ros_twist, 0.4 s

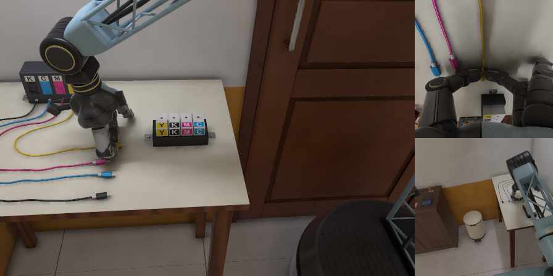R 877 -100 9, -18 -5 -98, -2 -100 5, 6, tips 0 -17 159, 30 112 168, 0 12 160, -30 105 172. Base. Camera 744 563 634, -10 -73 -67, -99 9 5

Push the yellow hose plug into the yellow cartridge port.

twist: {linear: {x: 0.000, y: 0.001, z: 0.033}, angular: {x: 0.01, y: -0.09, z: -0.05}}
gripper: {position: 0.000}
thumb: {thumb_x: 0.000, thumb_y: 0.000, thumb_z: 0.000}
index: {index_x: 0.000, index_y: -0.003, index_z: 0.002}
middle: {middle_x: 0.000, middle_y: 0.000, middle_z: 0.000}
ring: {ring_x: 0.000, ring_y: -0.003, ring_z: 0.001}
cmd_vel: {linear: {x: 0.000, y: 0.000}, angular: {z: 0.000}}
